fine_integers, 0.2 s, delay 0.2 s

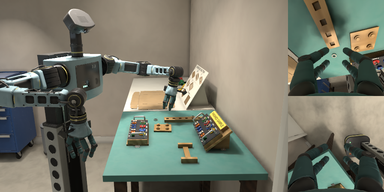R 364 -390 112, 0 0 -100, -99 11 0, 38, tips 18 -27 131, 19 27 131, -19 26 131, -19 -26 131. L 451 317 103, -21 -4 -98, 11 -99 1, 32, tips 18 24 131, 19 -24 131, -19 -24 131, -19 24 131. Base. Camera 951 -1045 561, -42 87 -26, 90 43 -3
36431,-38957,11150,-20961,23390,-18,3772,1829,-2687,13071,1857,2705,13115,-1857,2631,13075,-1857,-2645,13068,45113,31681,10289,30950,1626,-3337,3224,1840,2410,13149,1857,-2434,13107,-1857,-2437,13098,-1857,2446,13116,0,0,0

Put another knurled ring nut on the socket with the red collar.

36433,-38966,11136,-20960,23387,-8,3779,1829,-2692,13067,1857,2760,13112,-1857,2661,13080,-1857,-2631,13077,52212,41968,7937,31136,-5284,-2126,3228,1835,2405,13152,1857,-2513,13083,-1857,-2396,13100,-1857,2446,13118,-7,1,-1
